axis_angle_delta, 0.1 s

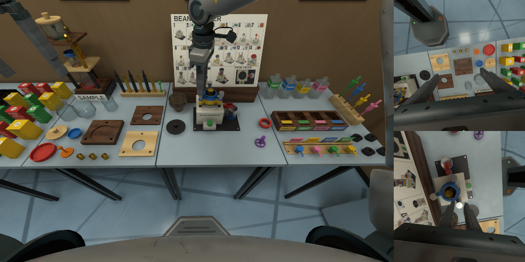R 624 -25 188, 0 0 -100, -94 34 0, 29. L 479 408 351, 0 0 -100, 0 100 0, 128. Base. Camera 131 2 544, 61 -1 -79, -1 -100 0

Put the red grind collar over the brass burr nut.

right position: -0.4 -3.4 3.2; rotation: 0.00 0.01 1.00 11.3
left position: 0.0 0.0 0.0; rotation: 0.28 -0.96 0.00 0.1
base: 0.0 0.0 0.0
